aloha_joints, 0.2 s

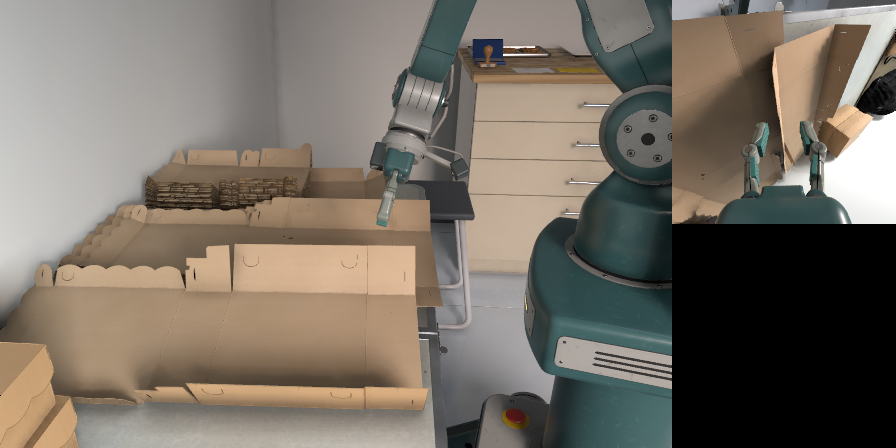R joints 21 24 136 57 45 -82, 360 1 144, 10 60 -79, -23 79 57, 35. Base. Camera 153 751 499, 32 -85 -43, -94 -35 -2
[0.358, 0.412, 2.370, 0.988, 0.793, -1.428, 0.50, 0.000, 0.000, 0.000]

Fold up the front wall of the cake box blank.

[0.340, 0.471, 2.386, 1.077, 0.746, -1.525, 0.50, 0.000, 0.000, 0.000]
